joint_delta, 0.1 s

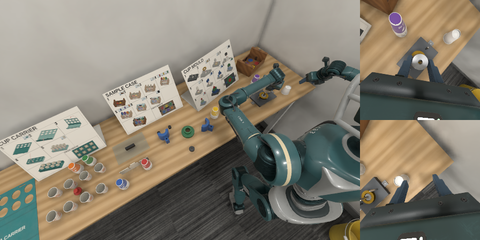R joints 78 53 -81 97 -117 74 51, 570 -281 113, 43 -4 -90, -8 -100 1, 63. L joints 76 16 -78 86 -119 73 34, 556 -31 120, 39 -27 -88, -58 -82 0, 40. Torso joints 364. Base. Camera -109 512 936, 52 3 -85, -8 -99 -8

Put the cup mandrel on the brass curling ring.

R500520503486524485443500 L484497491494485484502461 T501 B500500500
